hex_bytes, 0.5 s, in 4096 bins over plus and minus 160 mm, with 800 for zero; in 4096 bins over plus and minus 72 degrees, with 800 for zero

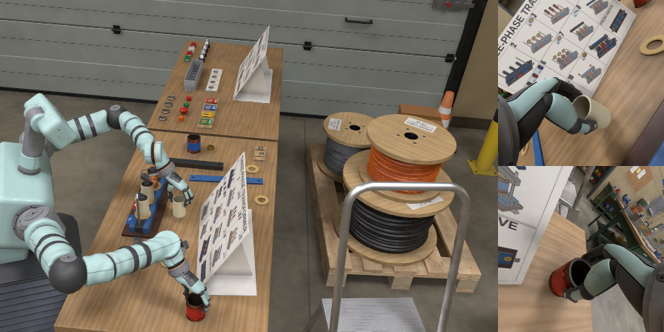R -85 1208 1007, -1 100 0, 82 0 -57, 53, tips 13 7 105, 18 72 105, 3 73 105. L -178 1174 1424, 0 100 0, -94 0 33, 40, tips 12 -12 104, 18 -64 105, 3 -64 105. Base. Camera 2085, 3 58 82, 100 -6 0

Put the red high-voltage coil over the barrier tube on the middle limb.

80580B73B8008008008AC8098237F47F57CB7F48007CF7F377C8CB727800800800AF4800800800800800800800800800800800800
